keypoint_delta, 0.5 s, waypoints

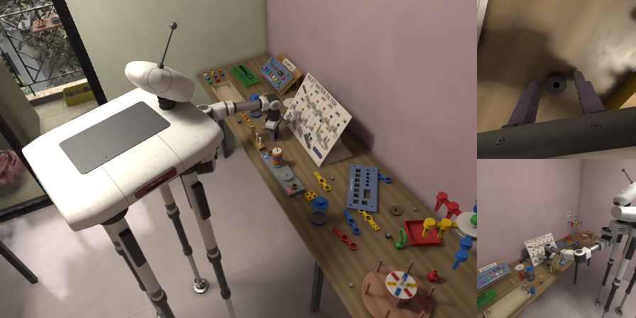R 71 1316 1493, 0 100 1, -46 1 -89, 46. Base. Camera 1334, -7 70 71, 100 10 0

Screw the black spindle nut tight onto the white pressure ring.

R500503500488500475514499525
